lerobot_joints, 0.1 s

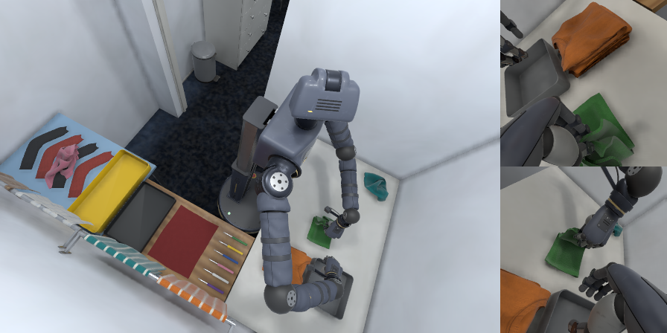R joints 79 58 -116 89 121 -36 -78, 487 -286 963, 8 -10 -99, 11 99 -9, 44, tips 15 17 124, 21 76 125, 4 77 125, -12 77 121, -28 79 109. L joints 43 3 -73 69 48 -68 -22, 449 -76 888, -4 34 -94, -13 93 34, 0, tips 14 -34 124, 22 -49 125, 3 -47 125, -12 -47 122, -27 -49 109. Torso joints 890. Base. Camera 48 -497 2085, -10 38 -92, 85 51 12
{"right_j1.pos": 79.0, "right_j2.pos": 58.2, "right_j3.pos": -115.5, "right_j4.pos": 88.9, "right_j5.pos": 121.1, "right_j6.pos": -36.2, "right_j7.pos": -78.4, "right_grip.pos": 46, "right_thumb_x.pos": 14.9, "right_thumb_y.pos": 17.3, "right_thumb_z.pos": 124.3, "right_index_x.pos": 21.2, "right_index_y.pos": 76.5, "right_index_z.pos": 125.5, "right_middle_x.pos": 3.9, "right_middle_y.pos": 76.5, "right_middle_z.pos": 125.3, "right_ring_x.pos": -12.5, "right_ring_y.pos": 76.9, "right_ring_z.pos": 121.2, "right_little_x.pos": -27.7, "right_little_y.pos": 78.7, "right_little_z.pos": 109.5, "left_j1.pos": 43.4, "left_j2.pos": 2.5, "left_j3.pos": -72.9, "left_j4.pos": 68.8, "left_j5.pos": 48.4, "left_j6.pos": -68.2, "left_j7.pos": -22.4, "left_grip.pos": 0, "left_thumb_x.pos": 14.4, "left_thumb_y.pos": -33.9, "left_thumb_z.pos": 124.4, "left_index_x.pos": 21.5, "left_index_y.pos": -49.3, "left_index_z.pos": 125.3, "left_middle_x.pos": 3.3, "left_middle_y.pos": -47.3, "left_middle_z.pos": 125.3, "left_ring_x.pos": -12.4, "left_ring_y.pos": -47.0, "left_ring_z.pos": 121.8, "left_little_x.pos": -27.1, "left_little_y.pos": -49.1, "left_little_z.pos": 108.7, "t1.pos": 889.9, "forward.pos": 0.0, "left.pos": 0.0, "turn_left.pos": 0.0}

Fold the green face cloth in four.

{"right_j1.pos": 79.0, "right_j2.pos": 58.3, "right_j3.pos": -115.5, "right_j4.pos": 88.8, "right_j5.pos": 121.1, "right_j6.pos": -36.2, "right_j7.pos": -78.5, "right_grip.pos": 46, "right_thumb_x.pos": 14.8, "right_thumb_y.pos": 17.4, "right_thumb_z.pos": 124.3, "right_index_x.pos": 21.3, "right_index_y.pos": 77.1, "right_index_z.pos": 125.3, "right_middle_x.pos": 3.9, "right_middle_y.pos": 76.5, "right_middle_z.pos": 125.3, "right_ring_x.pos": -12.5, "right_ring_y.pos": 76.9, "right_ring_z.pos": 121.1, "right_little_x.pos": -27.8, "right_little_y.pos": 79.1, "right_little_z.pos": 109.6, "left_j1.pos": 43.3, "left_j2.pos": 0.4, "left_j3.pos": -73.2, "left_j4.pos": 65.7, "left_j5.pos": 48.0, "left_j6.pos": -67.2, "left_j7.pos": -22.9, "left_grip.pos": 0, "left_thumb_x.pos": 22.0, "left_thumb_y.pos": -80.3, "left_thumb_z.pos": 97.3, "left_index_x.pos": 17.2, "left_index_y.pos": -22.8, "left_index_z.pos": 110.1, "left_middle_x.pos": 5.1, "left_middle_y.pos": -34.5, "left_middle_z.pos": 117.9, "left_ring_x.pos": -12.5, "left_ring_y.pos": -47.0, "left_ring_z.pos": 121.8, "left_little_x.pos": -27.1, "left_little_y.pos": -49.1, "left_little_z.pos": 108.8, "t1.pos": 889.9, "forward.pos": 0.0, "left.pos": 0.0, "turn_left.pos": 0.0}
